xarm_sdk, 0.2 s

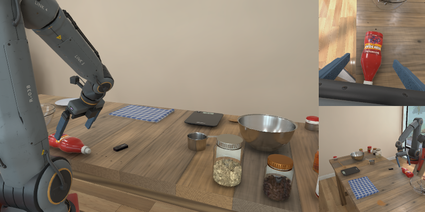R 173 384 93, -34 51 -79, 83 56 0, 128. Camera 158 -566 435, 35 90 -27, 93 -37 -1
arm.set_servo_cartesian([172.9, 384.3, 92.8, 179.9, -37.8, 124.3])
arm.set_gripper_position(850)

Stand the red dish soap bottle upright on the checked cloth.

arm.set_servo_cartesian([164.2, 398.9, 64.6, 180.3, -38.2, 124.1])
arm.set_gripper_position(717)
